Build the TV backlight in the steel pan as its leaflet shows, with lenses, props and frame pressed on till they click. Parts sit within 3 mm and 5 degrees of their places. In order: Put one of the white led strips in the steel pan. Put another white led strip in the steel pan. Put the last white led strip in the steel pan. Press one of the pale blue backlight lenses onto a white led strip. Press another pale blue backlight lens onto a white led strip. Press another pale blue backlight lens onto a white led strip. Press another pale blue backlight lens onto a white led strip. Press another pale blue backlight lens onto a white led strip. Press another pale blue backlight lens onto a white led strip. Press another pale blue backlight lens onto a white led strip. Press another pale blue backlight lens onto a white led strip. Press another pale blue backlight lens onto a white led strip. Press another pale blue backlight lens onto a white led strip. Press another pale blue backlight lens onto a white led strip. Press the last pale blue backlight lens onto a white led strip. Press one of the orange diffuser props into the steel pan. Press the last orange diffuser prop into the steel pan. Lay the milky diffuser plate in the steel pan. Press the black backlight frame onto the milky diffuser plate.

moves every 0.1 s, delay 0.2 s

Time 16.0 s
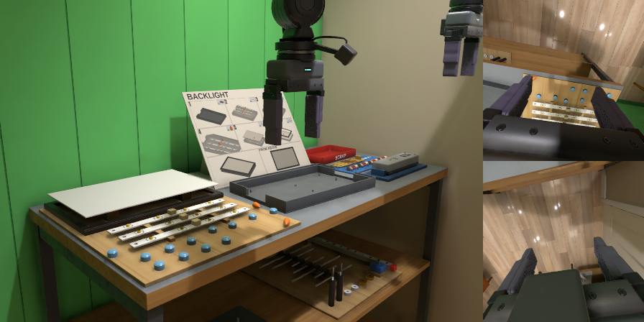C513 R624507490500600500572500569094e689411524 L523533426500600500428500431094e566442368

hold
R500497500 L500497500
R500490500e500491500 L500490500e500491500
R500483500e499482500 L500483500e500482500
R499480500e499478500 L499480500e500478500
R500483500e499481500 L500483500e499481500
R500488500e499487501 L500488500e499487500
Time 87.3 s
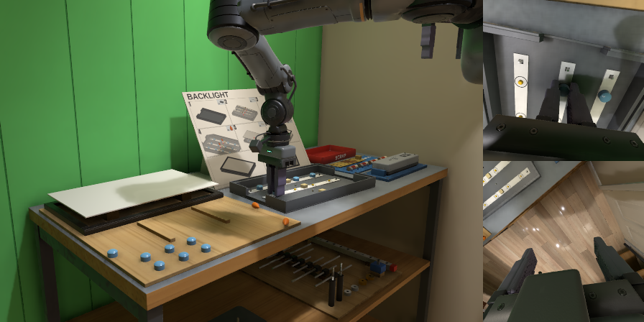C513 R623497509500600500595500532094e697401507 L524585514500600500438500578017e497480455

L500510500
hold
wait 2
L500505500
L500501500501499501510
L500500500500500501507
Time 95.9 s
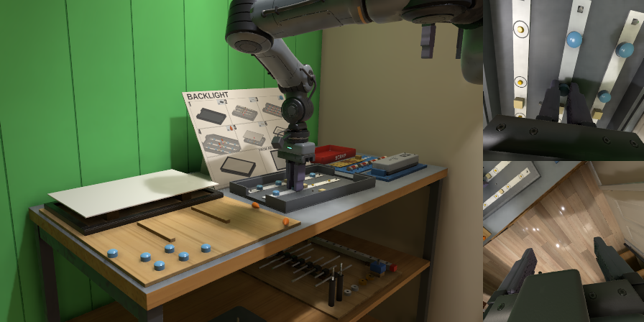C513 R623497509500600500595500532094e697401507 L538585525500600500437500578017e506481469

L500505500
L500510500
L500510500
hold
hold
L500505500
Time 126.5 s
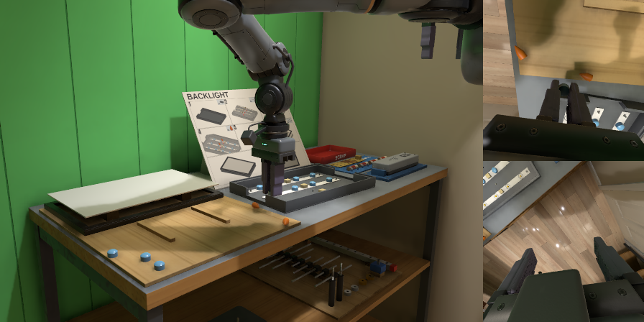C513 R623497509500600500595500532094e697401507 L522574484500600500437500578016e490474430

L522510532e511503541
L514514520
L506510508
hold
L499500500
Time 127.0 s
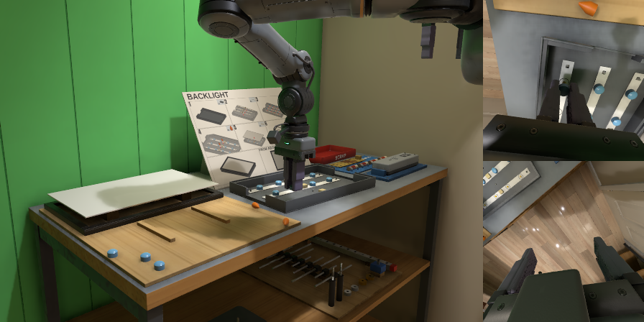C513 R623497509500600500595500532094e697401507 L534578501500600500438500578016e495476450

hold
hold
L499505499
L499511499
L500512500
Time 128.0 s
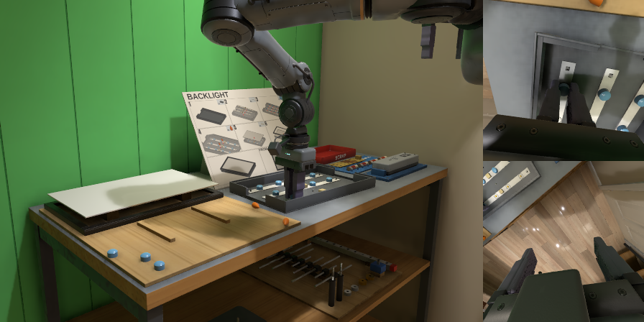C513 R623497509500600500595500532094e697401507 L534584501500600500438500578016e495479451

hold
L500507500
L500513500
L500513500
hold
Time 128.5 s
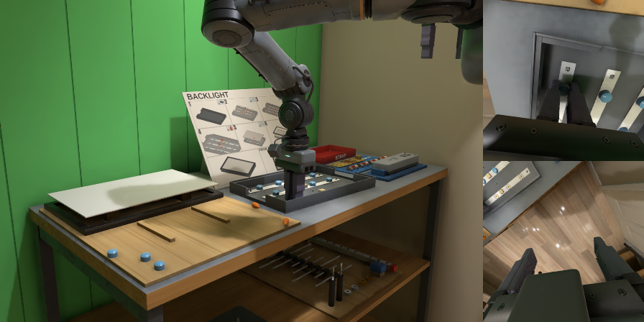C513 R623497509500600500595500532094e697401507 L534585501500600500438501578016e496479451

L500513500
hold
L500512500
L500507500
L500501500501500500510
L500500500501500500508
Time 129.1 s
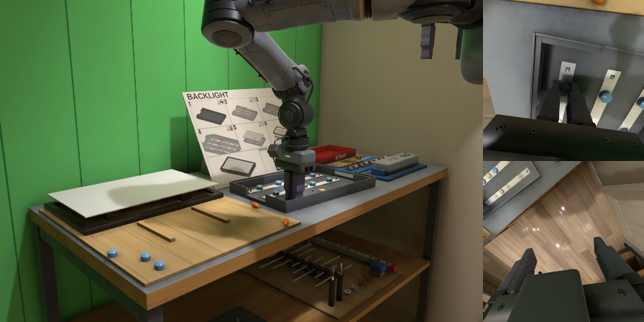C513 R623498509500600500595500532094e697401507 L534585501500600500438501578016e495479451

hold
hold
L500498500
L499488499
L495477495500500500506
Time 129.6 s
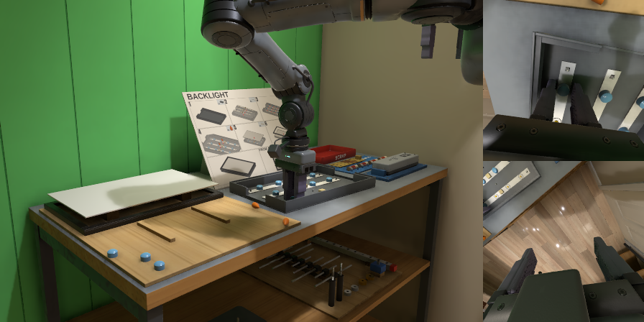C513 R623497509500600500595500532094e697401507 L534585501500600500438500578024e495479450

L484474483
L474479470e488487459
L468488461e489490450
L466495460
L465499459
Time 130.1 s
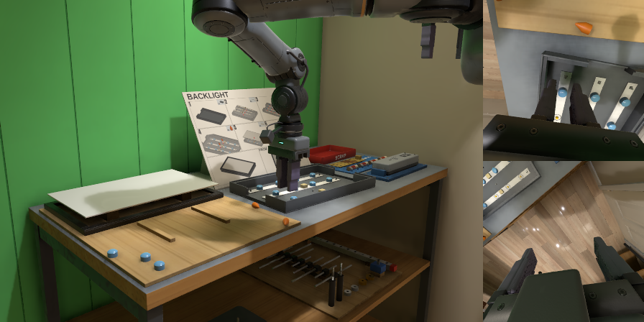C513 R623497509500600500595500532094e697401507 L526574492500600501438500578027e490473432

L464500459
L464501459
L465501460
L465500460
L464500459
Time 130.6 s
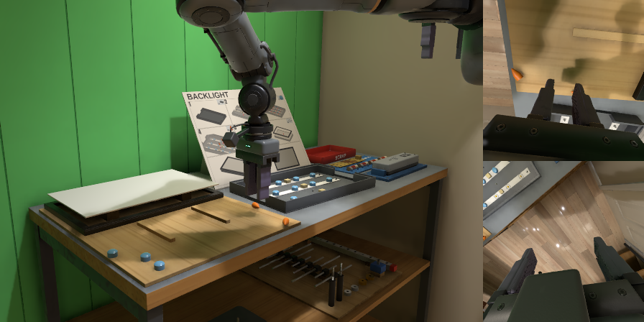C513 R623497509500600500595500532094e697401507 L506574469500600501438500578030e491474402

L464501458
L465500460
L465500460e516502468
L464500459e515503472
L465500460e513502478
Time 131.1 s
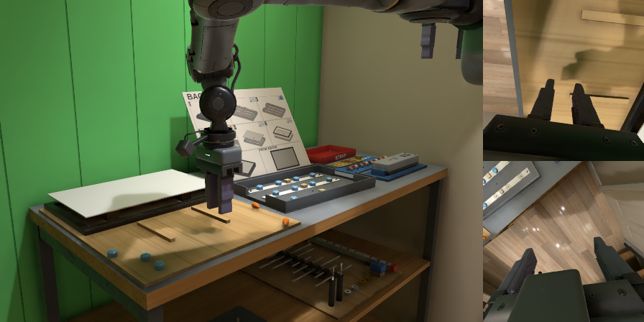C513 R623497509500600500595500532094e697401507 L486573447501600501438500578030e498474380

L465500460e511500482
L464502460e509498486
L466503461e507499490
L474507470
L483510480
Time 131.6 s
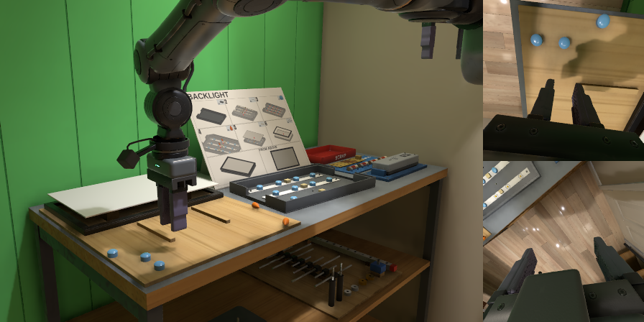C513 R623497509500600500595500532094e697401507 L466574425501600501438500578030e504474370

L492507491
hold
hold
L500500500
L500501500
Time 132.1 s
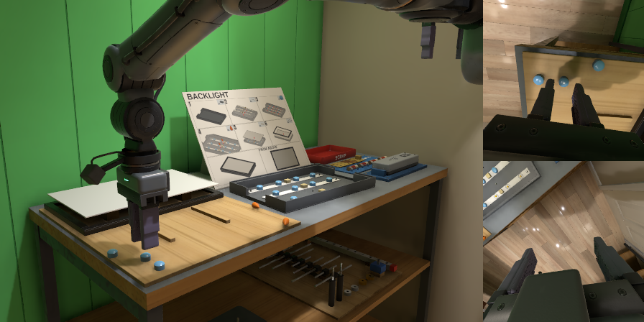C513 R623497509500600500595500532094e697401507 L459577417500600500438500578030e504473370

L500507500
L500514501
L500516501
L500515500
L500509500
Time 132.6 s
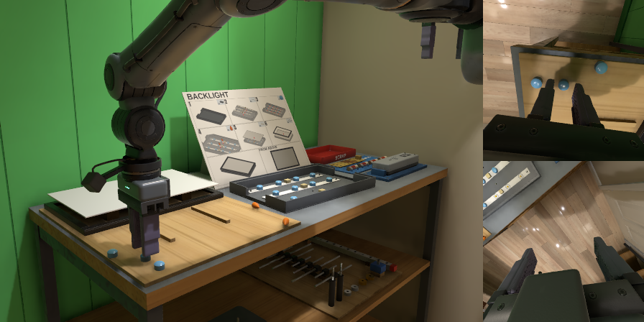C513 R623497509500600500595500532094e697401507 L459582418500600500438500578030e503474372

L500503500
hold
L500500500500500500470
hold
hold
hold
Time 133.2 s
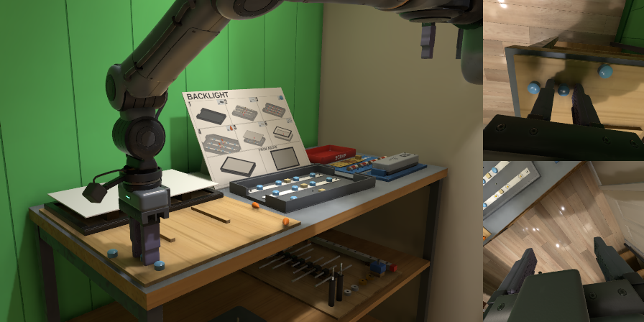C513 R623497509500600500595500532094e697401507 L459584418500600500438500578029e502474373

hold
hold
L500498500
L501488501
L504479505
L515477516e506501492
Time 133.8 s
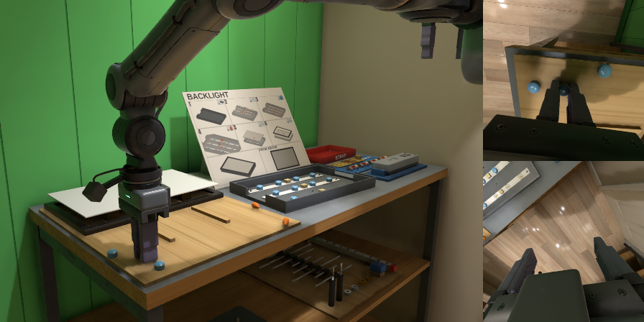C513 R623497509500600500595500532094e697401507 L459582418500600501438500578017e503473372

L526480529e501503498
L533488536e496502506
L535496537e493501510
L535499538e489501517
L535500538e488503520
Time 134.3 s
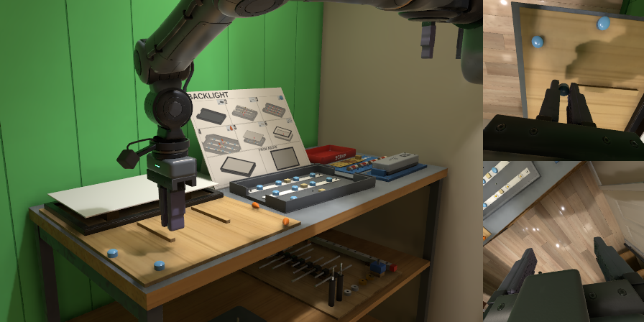C513 R623497509500600500595500532094e697401507 L473573433500600500437500578017e502474373

L535500540
L535501539500500500500
L535500538
L535500538
L535500538
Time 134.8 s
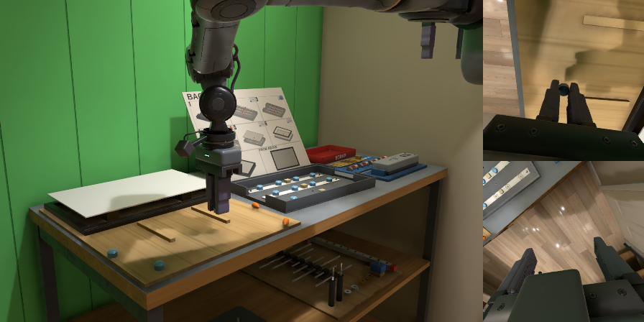C513 R623497509500600500595500532094e697401507 L493573454500600500437500578017e495474388

L535500538
L535500539
L535500538
L535500538e496498553
L535500538e500498554
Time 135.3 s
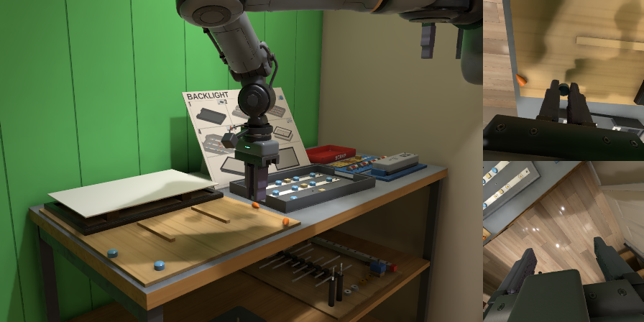C513 R623497509500600500595500532094e697401507 L513574475500600500437500578017e489474413

L535499539e504499555
L535500538e508500554
L535500538e512500553
L535500538e516502552
L535502538e519502550
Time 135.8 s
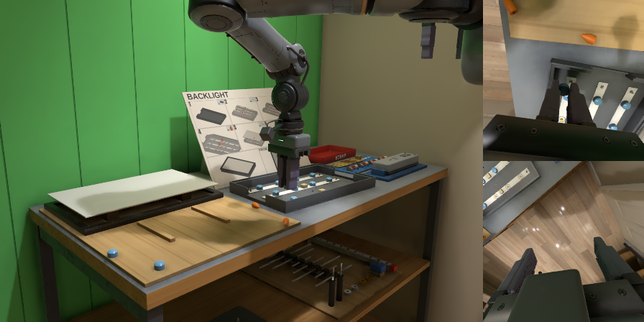C513 R623497509500600500595500532094e697401507 L533574496500600500437500578017e493473444

L533505536
L524510527
L514514516
L506510506
hold
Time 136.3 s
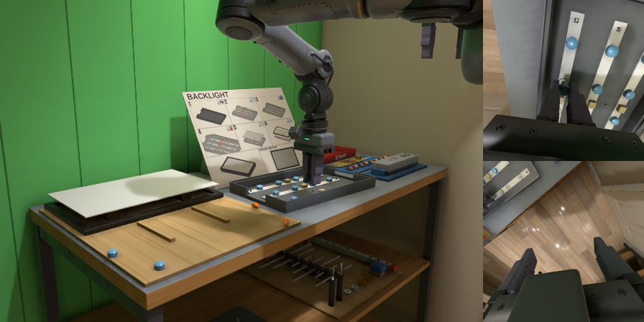C513 R623497509500600500595500532094e697401507 L548578512500600500437500578016e503476465

hold
hold
L500506499
L499511499
L499512499
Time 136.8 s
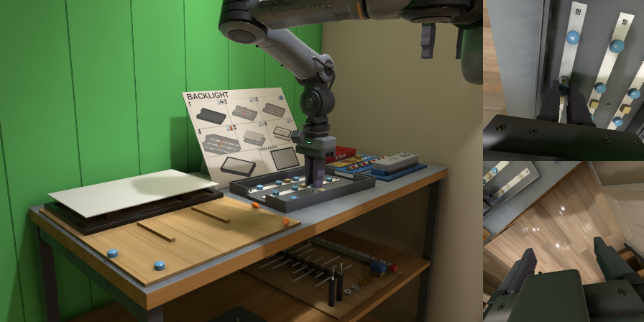C513 R623497509500600500595500532094e697401507 L548579513500600500437500578016e503477465

L499510500
L500507501
L500504500
L500502500
hold
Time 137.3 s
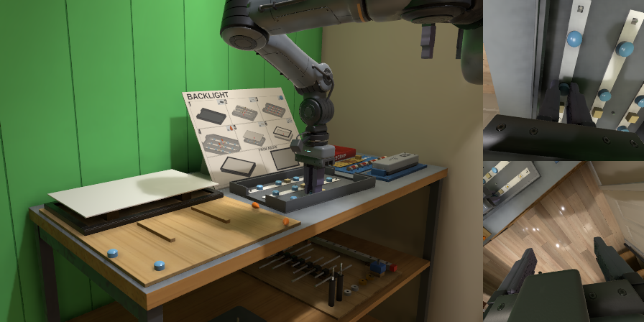C513 R623497509500600500595500532094e697401507 L548584512500600500438500578016e504480466

hold
L500507500
L500513500
L500514499
hold
hold
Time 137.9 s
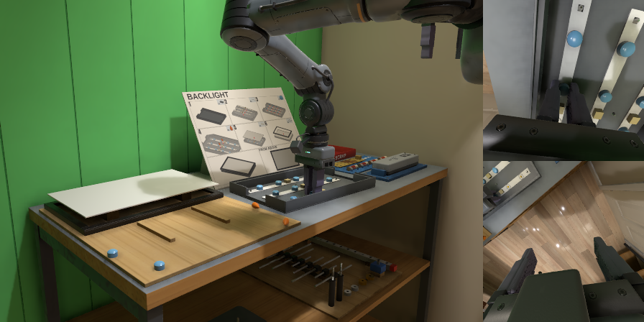C513 R623497509500600500595500532094e697401507 L548585513500600500438500578016e504480466

hold
L500507499
L500501499500499500510
L500500499500500500508
L500500500
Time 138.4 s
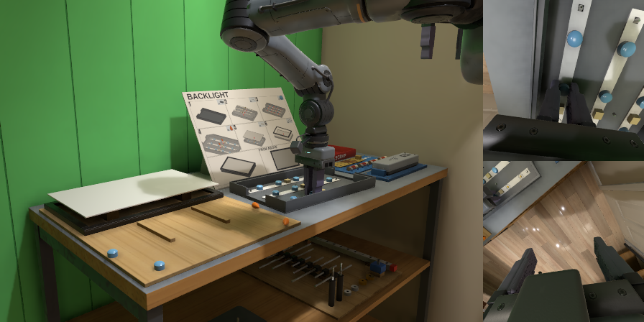C513 R623498509500600500595500532094e697401507 L548585513500600500437500578016e504481466

hold
L500498500
L499489498
L496478495e494486493
L487475484e486484479
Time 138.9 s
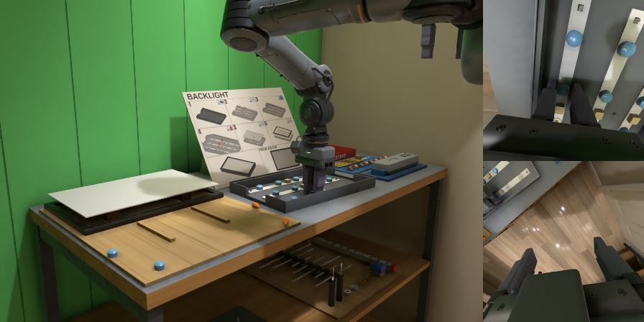C513 R623497509500600500595500532094e697401507 L548584512500600500438500578024e503480465

L477478471500500500506e481486466
L471487462e478490454
L469495459e480495449
L468499459
L468500459
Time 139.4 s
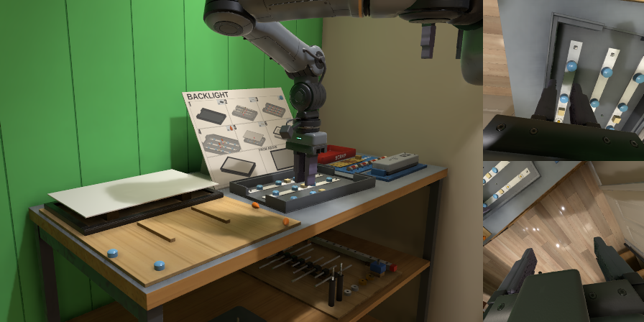C513 R623497509500600500595500532094e697401507 L537574499500600501438500578024e493473445

L468500459
L468500458
L469501458
L469501459
L468500459
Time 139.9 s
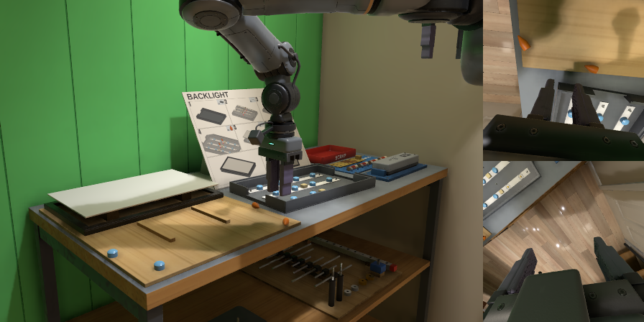C513 R623497509500600500595500532094e697401507 L519573476500600501438500578030e489474413

L468500459
L468500459
L468500459
L468501459e520502459
L468501459e521503461
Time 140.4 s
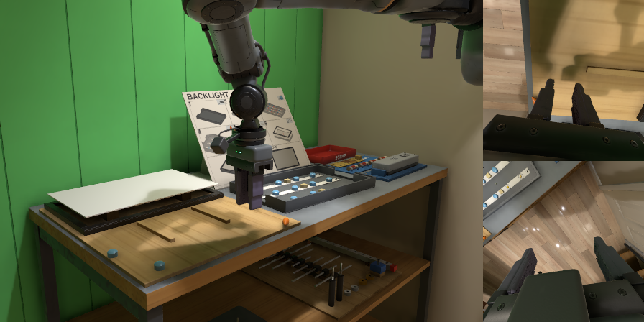C513 R623497509500600500595500532094e697401507 L501573453500600500438500578030e496474384

L469500460e520500467
L469500458e519499472
L468500459e517498477
L468500459e515497481
L468501460e513499485
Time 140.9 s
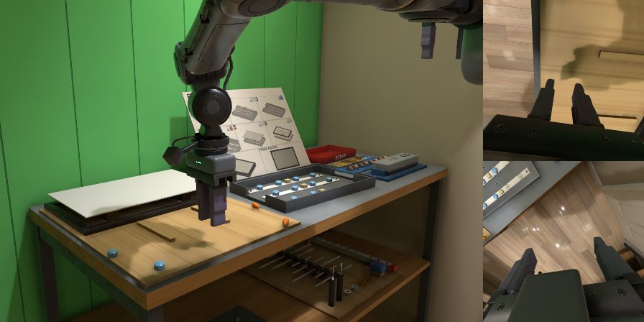C513 R623497509500600500595500532094e697401507 L483574430501600500438500578030e507474366

L470503461
L477507470
L485510480
L493507491
L498503498
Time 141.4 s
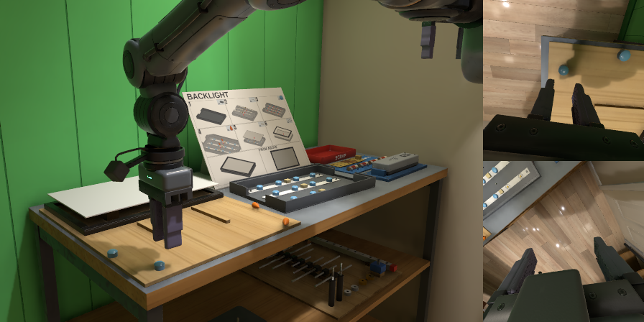C513 R623497509500600500595500532094e697401507 L468576411500600500438500578030e511473362

hold
L500500500
L500501500
L500506500
L500513500
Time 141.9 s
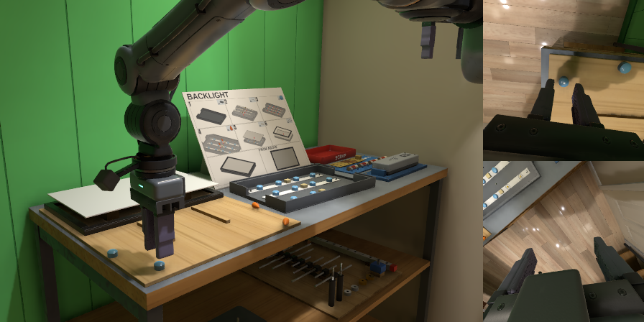C513 R623497509500600500595500532094e697401507 L467577409500600500438500578030e511473362

L500516501
L500515501
L500509500
hold
hold
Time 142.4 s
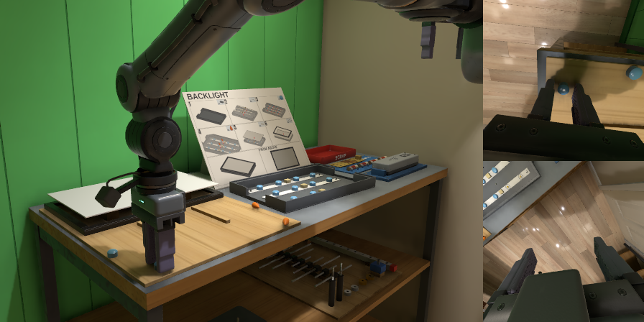C513 R623497509500600500595500532094e697401507 L467584410500600500438500578030e508474365

L499500500500500500470
hold
L500500500
hold
hold
hold
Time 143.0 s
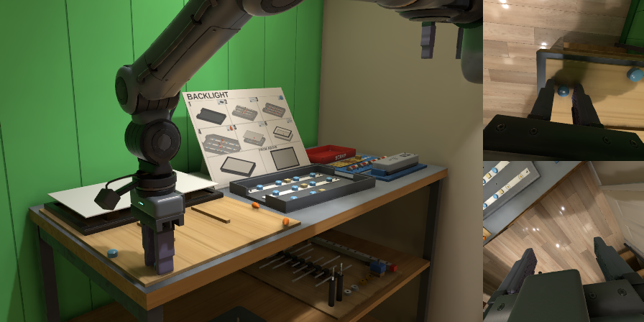C513 R623497509500600500595500532094e697401507 L467584409500600500438500578019e508474365

L500498501e502503498
L502488502
L505478506
L515476518
L526480532
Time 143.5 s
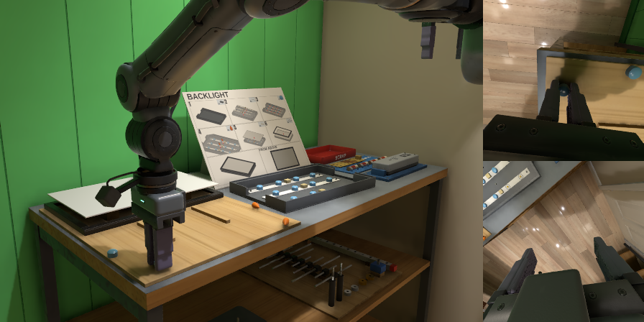C513 R623497509500600500595500532094e697401507 L467581410500600500437500578017e510473363

L533489540e493502508
L534496542e489505513
L534500542e485505519
L534500542e482502524
L535500543e480501529
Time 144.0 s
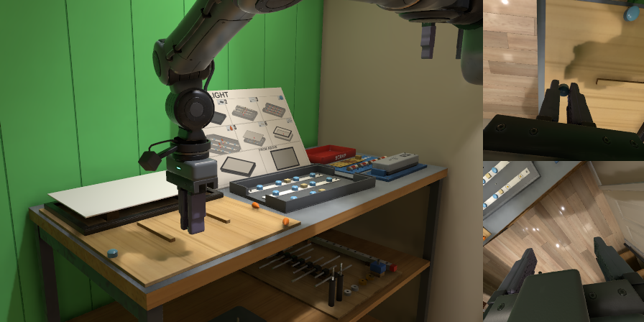C513 R623497509500600500595500532094e697401507 L483573429500600500438500578017e506474368

L535500542e479501535
L534500542
L534500542
L534500542
L534500542
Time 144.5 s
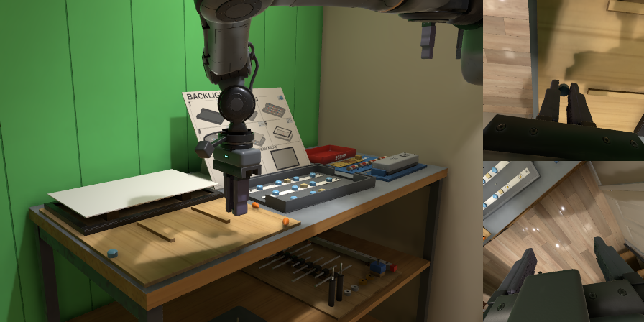C513 R623497509500600500595500532094e697401507 L502573452500600500438500578017e494474389

L534500542
L534500542e492498561
L534500542e497497563
L534500542e501497561
L534500542e507499561
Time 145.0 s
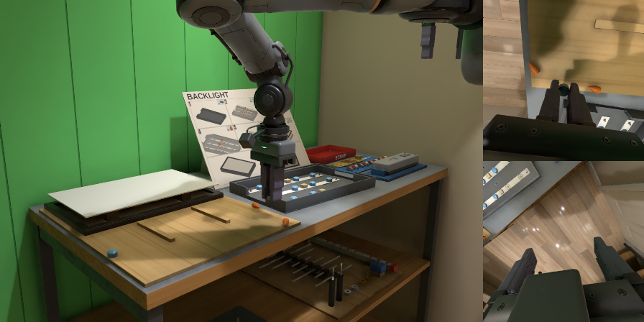C513 R623497509500600500595500532094e697401507 L522574475500600500438500578017e489473421

L534500542e511501558
L535499542e516501557
L534500541e519501553
L534500542e523502551
L534500542e526503548
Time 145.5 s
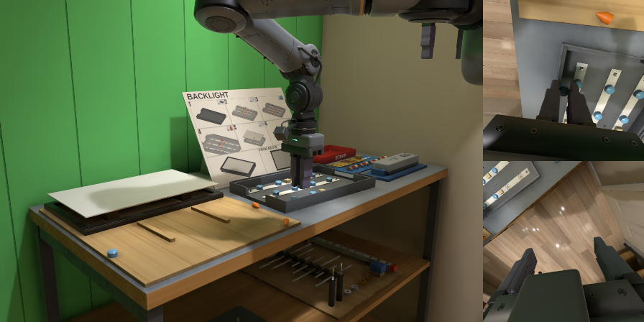C513 R623497509500600500595500532094e697401507 L541573499500600500438500578017e496473454

L534502541e528503544
L532505539
L525510530
L515514518
L506510508
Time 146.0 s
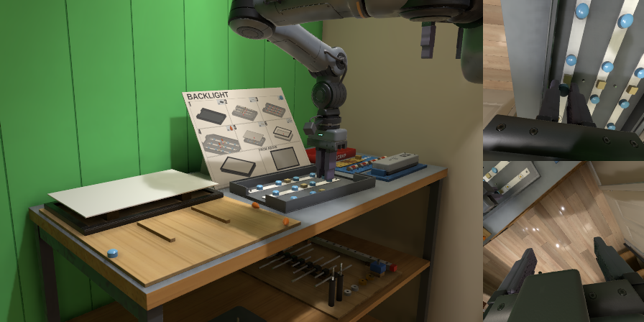C513 R623497509500600500595500532094e697401507 L560575521500600500438500578017e512476477

hold
hold
hold
L499505499
L499511499
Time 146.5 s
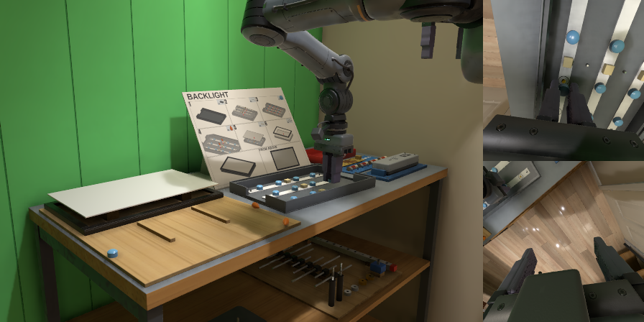C513 R623497509500600500595500532094e697401507 L562579524500600500438500578017e514478479

L500512499
L500510500
L499507500
L500504500
L500502500
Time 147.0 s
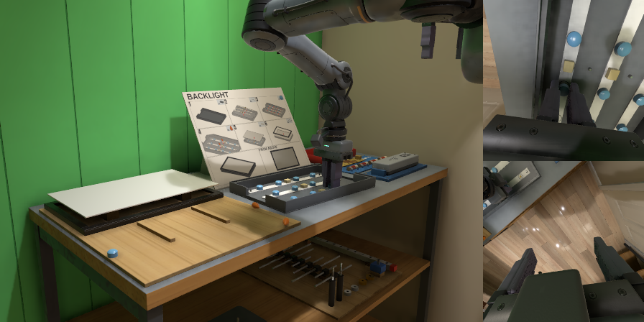C513 R623497509500600500595500532094e697401507 L562584523500600500438500578017e514481479

hold
hold
L500507500
L500513500
L500513500
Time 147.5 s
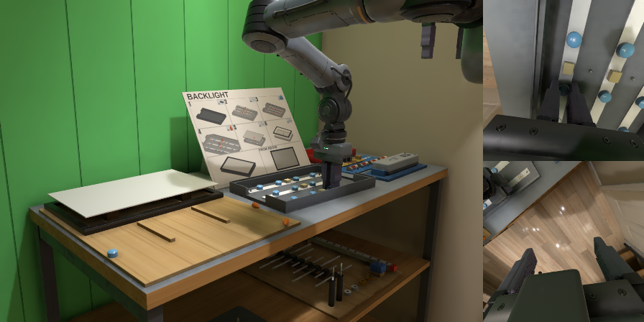C513 R623497509500600500595500532094e697401507 L562585524500600500438500578017e515481479

hold
hold
hold
L500507499
L500501500500499500510
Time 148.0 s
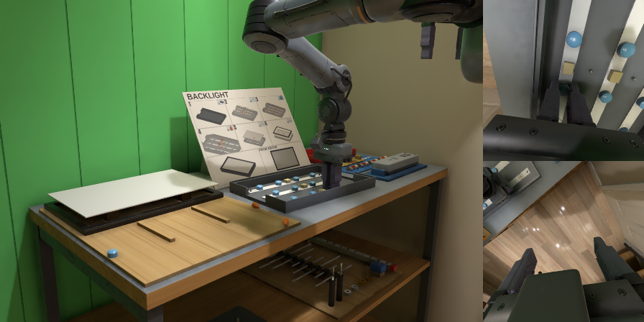C513 R623498509500600500595500532094e697401507 L562585524500600500438500578017e515481479

L500500500500499500507
L500500500
hold
L500498500
L499488499e497490499
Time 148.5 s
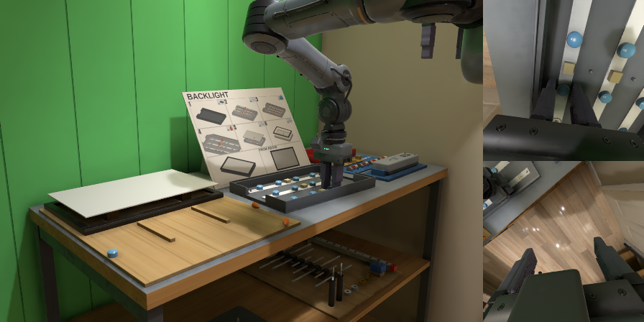C513 R623497509500600500595500532094e697401507 L562585524500600500437500578024e515482479

L495478496e493483496
L482475485
L470479474500500500506
L463487468
L462495466
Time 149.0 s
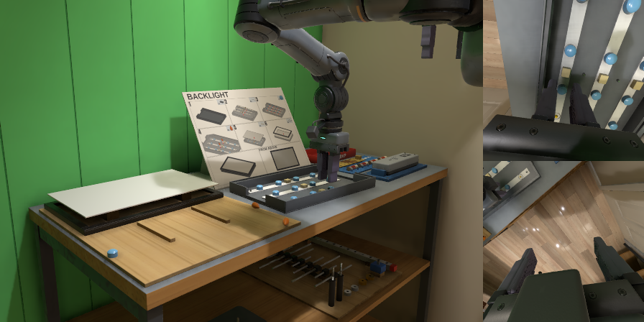C513 R623497509500600500595500532094e697402506 L555575517500600501437500578024e507474471

L461500464
L460501464e479494455
L460500465e482496452
L461500466e485498451
L461501465
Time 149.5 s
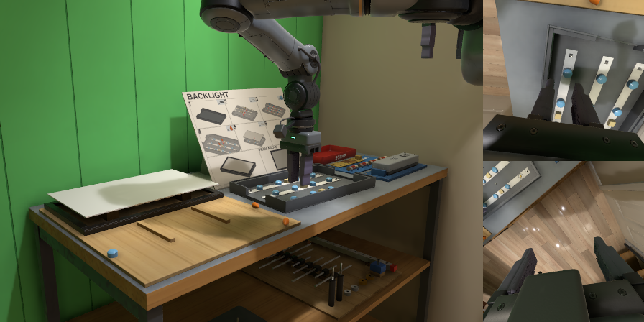C513 R623497509500600500595500532094e697401507 L533573498500600501437500578030e493472445

L460500466
L460500465
L461500465
L461500465
L460500466
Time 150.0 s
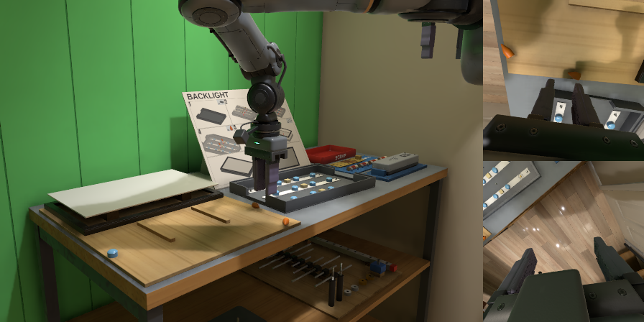C513 R623497509500600500595500532094e697401507 L510573479501600500437500578030e489473416

L460501465
L461501465
L461500465
L460500465
L460500465
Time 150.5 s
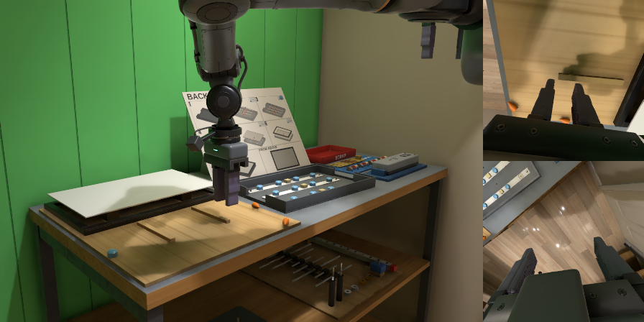C513 R623497509500600500595500532094e697401507 L488573460501600501437500578030e493474393

L461500465e510503478
L461500466e509505481
L461500466
L460500465
L460500465
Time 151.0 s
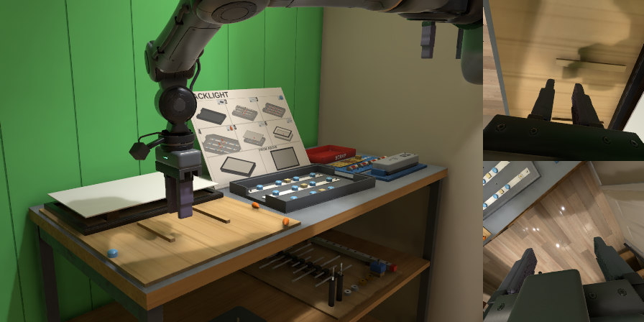C513 R623497509500600500595500532094e697401507 L466573441501600501437500578030e497475382

L461501466
L463503468
L471507475
L481510484
L491507492e500504503
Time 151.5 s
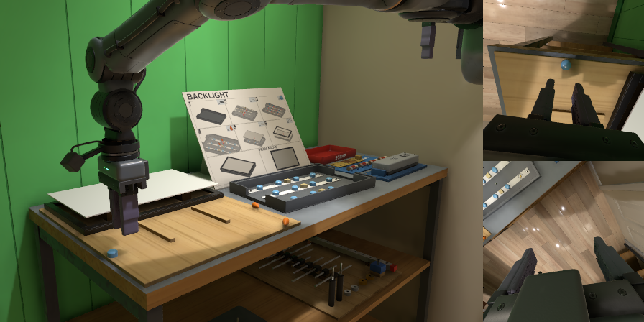C513 R623497509500600500595500532094e697401507 L446575423501600501437500578030e497474382

hold
L500500500500500501500
hold
hold
L500507500
